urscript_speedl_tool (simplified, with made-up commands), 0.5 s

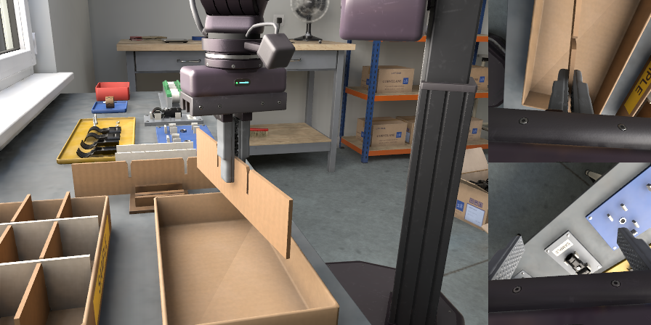R -44 66 1217, 0 100 0, -39 0 -92, 110. L -11 171 487, 0 100 0, -92 0 -39, 3. Base. Camera 298, 0 31 95, 100 -1 0

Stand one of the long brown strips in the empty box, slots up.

right: speedl(in_tool([0.000, 0.001, 0.000, 0.00, 0.00, 0.00]), a=5)
right: rq_move(0)
left: speedl(in_tool([0.051, -0.012, 0.018, 0.00, 0.00, 0.32]), a=5)
left: rq_move(254)
set_base([0.000, 0.000, 0.000])
